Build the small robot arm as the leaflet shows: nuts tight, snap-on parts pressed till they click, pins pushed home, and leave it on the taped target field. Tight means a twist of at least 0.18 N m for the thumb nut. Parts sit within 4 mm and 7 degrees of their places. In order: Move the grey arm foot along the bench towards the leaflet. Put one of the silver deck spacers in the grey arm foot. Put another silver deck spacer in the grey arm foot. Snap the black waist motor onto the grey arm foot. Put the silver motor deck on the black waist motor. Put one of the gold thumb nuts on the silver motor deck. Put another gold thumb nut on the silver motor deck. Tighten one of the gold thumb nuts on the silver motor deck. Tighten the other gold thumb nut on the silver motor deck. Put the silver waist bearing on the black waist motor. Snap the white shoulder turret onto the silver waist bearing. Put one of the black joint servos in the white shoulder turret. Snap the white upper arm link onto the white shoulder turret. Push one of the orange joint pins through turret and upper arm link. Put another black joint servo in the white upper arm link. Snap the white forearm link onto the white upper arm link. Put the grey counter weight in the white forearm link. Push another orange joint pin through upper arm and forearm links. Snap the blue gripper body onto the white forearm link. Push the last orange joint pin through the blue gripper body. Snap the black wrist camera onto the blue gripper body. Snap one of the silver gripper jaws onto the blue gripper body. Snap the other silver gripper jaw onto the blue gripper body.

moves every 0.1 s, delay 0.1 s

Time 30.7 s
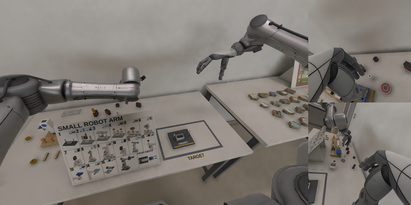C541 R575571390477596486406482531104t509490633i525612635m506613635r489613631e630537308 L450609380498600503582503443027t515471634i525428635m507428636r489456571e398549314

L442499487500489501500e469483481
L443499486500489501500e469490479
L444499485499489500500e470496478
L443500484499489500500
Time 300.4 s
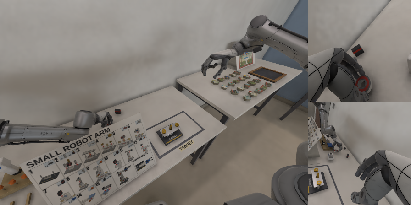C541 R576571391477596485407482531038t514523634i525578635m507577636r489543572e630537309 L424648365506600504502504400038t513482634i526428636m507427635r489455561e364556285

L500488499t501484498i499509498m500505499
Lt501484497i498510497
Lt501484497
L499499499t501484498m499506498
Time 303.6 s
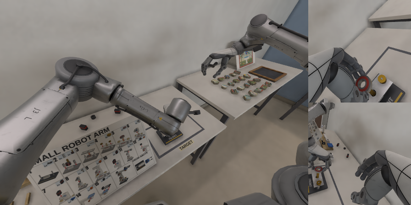C541 R575570391477596485407482531038t514523634i525578635m507577636r489543572e629537309 L524624355505600505517504402038t513482634i526429636m507428635r489453560e442541323

Lt500484498
L499499499t500484498
Lt500484497
L499499499500499500500t500484497
L498502500t500484497
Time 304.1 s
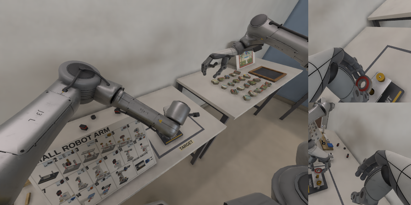C541 R575570391477596485407482531038t514523634i525578635m507577636r489543572e629537309 L524626355506600505517504402038t513482634i526429636m507428635r489453560e442544323

L497506500499500500500t500484498
L498508500t500484498
L499507499t500484498
L499506499t500484498
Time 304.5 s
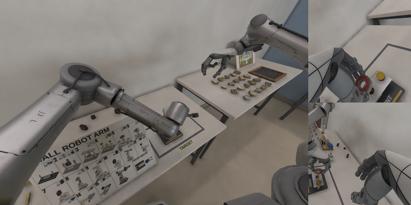C541 R575571391477596485407482531038t514523634i525578635m507577636r489543572e629537309 L524629355505600504517503402038t513482634i526429636m507428635r489453560e442545323

L499506499t501484497
L499505499t501484497
L499504498t501484497e503502500
L499503499t501484498i498509498
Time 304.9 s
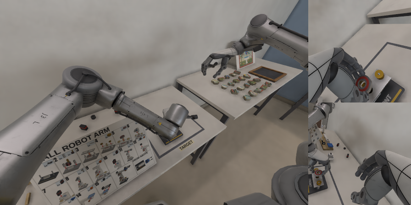C541 R575570391477596485407482531038t514523634i525578635m507577636r489543572e629537309 L524632355506600504517503402038t513482634i526429636m507428635r489453560e442548323

Lt501484498
Lt501484498
Lt501484498
L499499499t501484498m499505499
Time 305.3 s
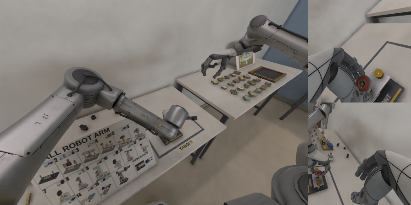C541 R575571391477596485407482531038t514523634i525578635m507577636r489543572e629537309 L524633355506600504517503402038t513482634i526429636m507428635r489453560e443548323

L499505499t501484498
L499512499t501484497
L499515499t501484497
L499514499t501484497
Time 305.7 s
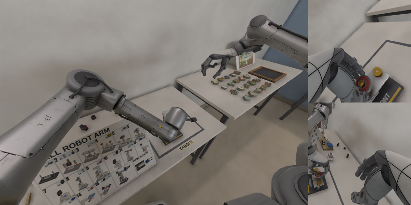C541 R575571391477596485407482531038t514523634i525578635m507577636r489543572e629537309 L524637355505600504517503402038t513482634i526429636m506428635r489453560e443550323

L499510499t500484497
L499505499t500484497
Lt500484497
Lt500484497
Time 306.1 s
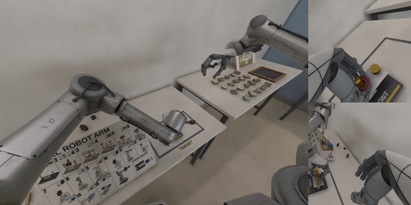C541 R575571391477596485407482531038t514523634i525578635m507577636r489543572e629537309 L524640355506600504517503402038t513482634i526429636m506428635r489453560e444554323

L499500499t500484497
Lt500484498
Lt500488499i499507499m500503499
Lt500496500i500502500m500501500
Lt500501500i500499500m500499500
hold
Li500499500m500499500
Lt500501500i500499500m500499500
Lt500503500i500497500m500497500
Lt499506500i500493499m500492500r500501503
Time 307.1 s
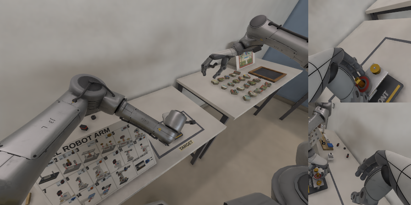C541 R575571391477596485407482531038t514523634i525578635m507577636r489543572e629537309 L524641355506600504517503402042t513484634i526427637m506426636r489453560e444554323

Lt499508500i500488499m500488500r500503506
Lt499503500i500489499r500503507
Lt500499500i500494500r500502507
Lt501497500
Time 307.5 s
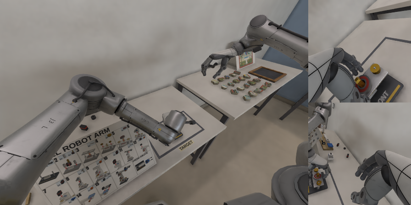C541 R575571391477596485407482531038t514523634i525578635m507577636r489543572e629537309 L524641355506600504517503402060t512491634i526415635m506414636r489456567e444554323

L500497499t501497500r500500503
L500487499500501500500t501497500e499489500
L499475499500503500500i500502500m500502500r500500501e497479501
L499465499500509500500t501495500i500504500m500504500r500500501
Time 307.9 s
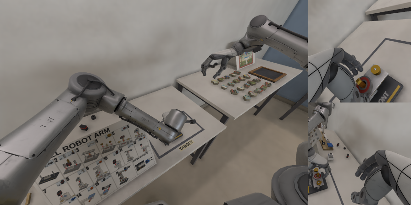C541 R575571391477596485407482531038t514523634i525578635m507577636r489543572e629537308 L524638355506600504516503401057t512487634i526414636m506414636r489456571e443553323

L498461500500516500500t501495500
L497460502500519500500t500499500i500501500m500501500
L497461503500520500500t500495499i499503499m500503499r500500499e479470497
L496464505500520501500t500498500i499500500m501500500r500501500e480469495
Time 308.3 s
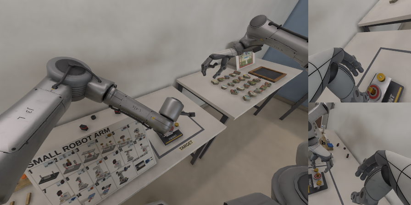C541 R575571391477596485407482531038t514523634i525578635m507577636r489543572e629537309 L523623356506600503495503400049t513483634i526417636m506417636r489456571e436541323

L496464507500520500500r500500501e480472494
L494467510500519500500i500499500m500499500r500500501
L492468513500519500500
L490472515500520500500
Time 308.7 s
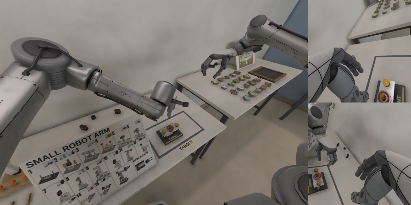C541 R576571391477596485407482531038t514523634i525578635m507577636r489543572e629537309 L522609359505600501467503406047t513481634i525418635m507418635r489457572e428529320

L489475519500520500500
L487480522500519500500
L486486524500519500500e495483494
L485491526500519500500
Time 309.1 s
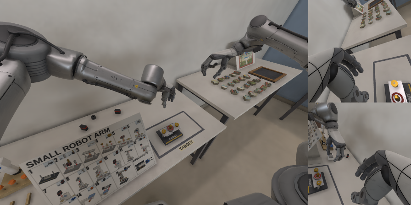C541 R576571391477596485407482531038t514523634i525578635m507577636r489543572e630537309 L517600368505600500442502419047t513481634i525418635m507418635r489457572e421521317

L485496526500519500500
L483499526501519500500
L483502525501520500500
L481508520501520500500
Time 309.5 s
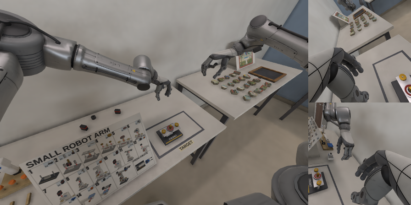C541 R576571391477596486407482531038t514523634i525578635m507577636r489543572e629537308 L511599379504600499422502437047t513481634i525418635m507418635r489457572e421516316

L481514513501520500500
L482520505501520500500
L485524496501520501500
L488525489501520501500
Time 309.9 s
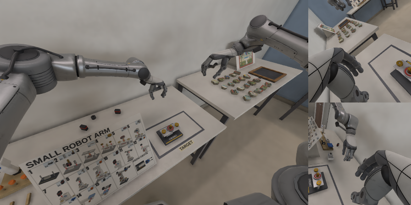C541 R576571390477596485407482531038t514523634i525578635m507577636r489543572e630537308 L504605384504600498408503462047t513481634i525418635m507418635r489457572e416531318

L490525486500520500500
L489524485500519500500
L486523484500519500500e497527501
L482519485501520500500e496521499
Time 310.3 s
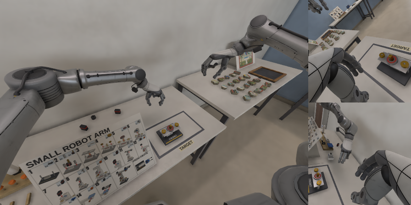C541 R576571390477596485407482531038t514523634i525578635m507577636r489543572e630537308 L500616379503600498401503489047t513481634i525418635m507418635r489457572e412546319

L478514486500520500500
L473506489500520501500
L470498491500519501500
L469494490500519500500
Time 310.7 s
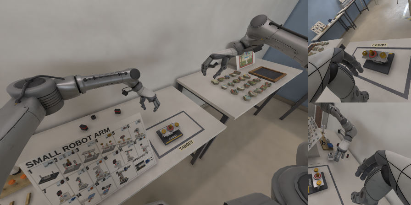C541 R576571390477596485407482531038t514523634i525578635m507577636r489543572e630537308 L491620374503600498402503517047t513481634i525418635m507418635r489457572e409553318

L470493488500519500500
L470493486500520501500e495499498
L470493485500520501500e495497498
L470493483500520501500e493498497
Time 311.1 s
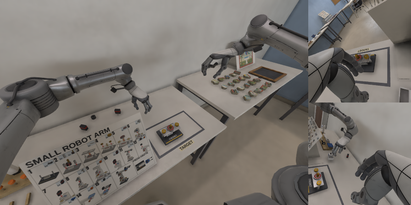C541 R576571390477596485407482531038t514523634i525578635m507577636r489543572e630537308 L479618369503600499410503544047t513481634i525418635m507418635r489457572e405554316

L470493482500520501500e493498497
L469495481500520501500e490499495
L469497480500519501500e492500497
L469504480499519501500e492503496
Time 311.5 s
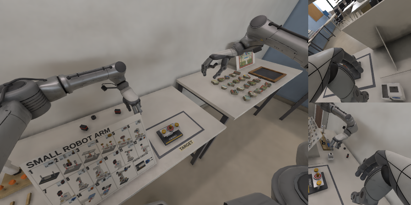C541 R576571390477596485407482531038t514523634i525578635m507577636r489543572e630537308 L467617362503600499426503567047t513481634i525418635m507418635r489457572e399553314

L472512482499519501500e495508497
L480522487500518501500e502514500
L489528492500515501500e509517503
L496526497500509501500e511513504
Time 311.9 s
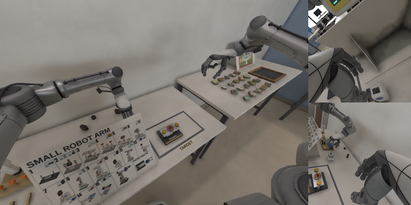C541 R576572391477596485407482531038t514523634i525578635m507577636r489543572e630537308 L457623356502600499446502584047t513481634i525418635m507418635r489457572e395556312

L498521498
L499511499
hold
hold
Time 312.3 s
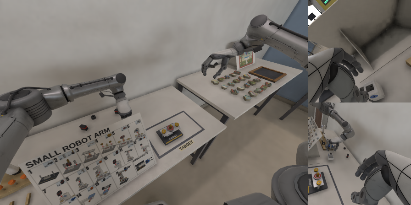C541 R576571390477596485407482531038t514523634i525578635m507577636r489543572e630537308 L456630356501600498450503587047t513481634i525418635m507418635r489457572e397560312

hold
L500509500500504500500
L500520501500509500500
L500528501500510500500
